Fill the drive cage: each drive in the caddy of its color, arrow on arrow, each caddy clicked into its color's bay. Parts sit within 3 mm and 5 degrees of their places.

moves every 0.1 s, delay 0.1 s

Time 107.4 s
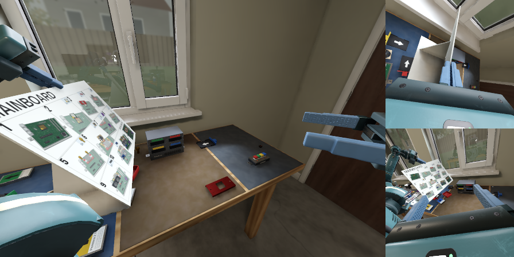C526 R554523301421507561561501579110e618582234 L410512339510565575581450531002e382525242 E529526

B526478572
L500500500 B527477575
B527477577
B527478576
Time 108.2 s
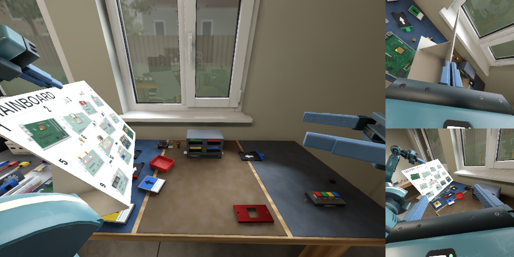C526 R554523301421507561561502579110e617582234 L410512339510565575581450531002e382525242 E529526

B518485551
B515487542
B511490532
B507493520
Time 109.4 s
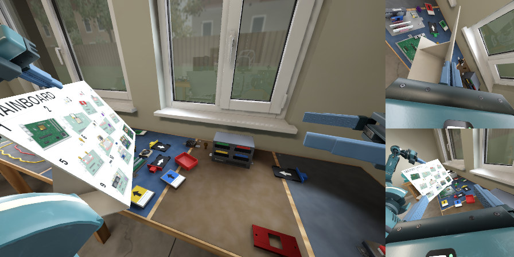C526 R554523301421507561561501579110e618582233 L410513339511565575581450531002e382525241 E529526

B502468566
B503466571
B504465574
B504464576
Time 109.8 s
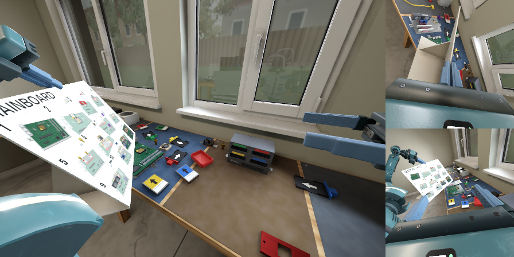C526 R554523301421507561561501579110e618582233 L410512339511565575581450531002e382525240 E529526

B503465575
B503466572
B503468568
B502470563
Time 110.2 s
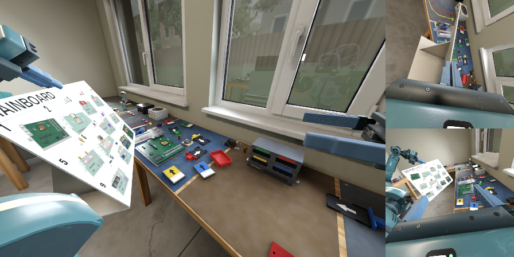C526 R554523301421507561561501579110e618582233 L410512339511565575581450531002e382525241 E529526

B502473557
B502477549
B501482539
B500486529
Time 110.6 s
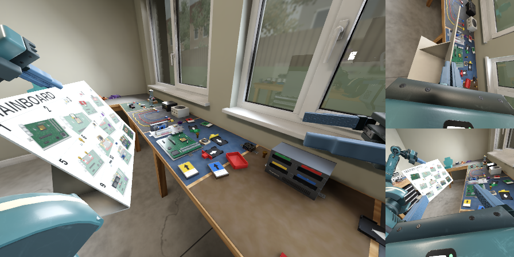C526 R554523301421507561561501579110e617582232 L410512339510565575581450531002e381525243 E529526

B500491519
B500497508
hold
hold
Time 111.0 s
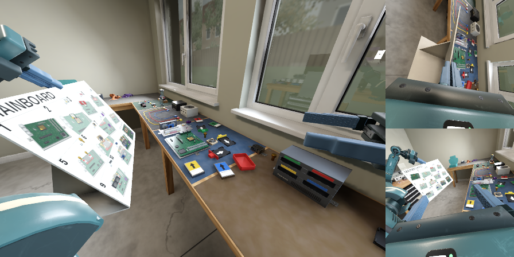C526 R554523301421507561561502579110e616582231 L410512339510565575581450531002e381525245 E529526

hold
hold
hold
R500499501499502499500
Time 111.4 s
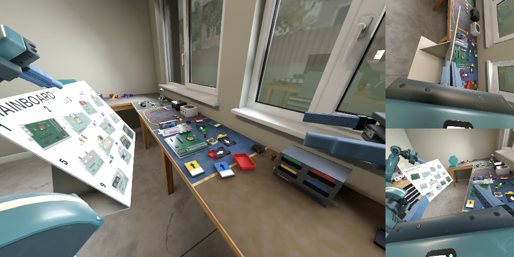C526 R554523301421507561561501579110e616582231 L410512339510565575581450531002e381525245 E529526

R500498503498504498474
R499500511497507496500
R498504519496509495500
R495510530495510494500
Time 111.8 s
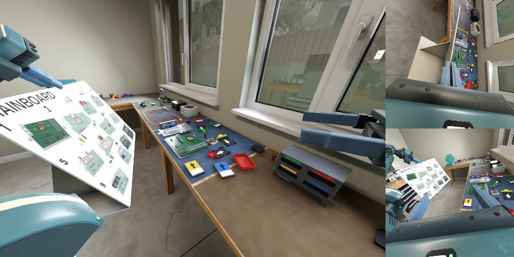C526 R554524304426513566567502574095e618577233 L410512339510565575581450531002e381525245 E529526

R493515538495510494500
R492518544495510495500
R492519546495510496500
R492521547495509496500
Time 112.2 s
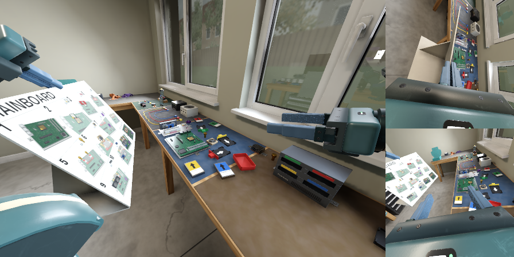C526 R551530321439524575578501563084e614573243 L410512339510565575581450531002e381525245 E529526

R492522546495509496500
R491524544495509497500
R491525543495508497500
R492528542495508497500
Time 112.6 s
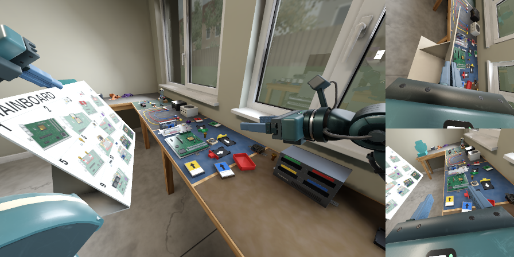C526 R547541341450534580585501552084e607571253 L410512339510565575581450531002e381525245 E529526

R493531541495508497500
R493533538495508497500
R494536534496508498500
R495541529496507498500
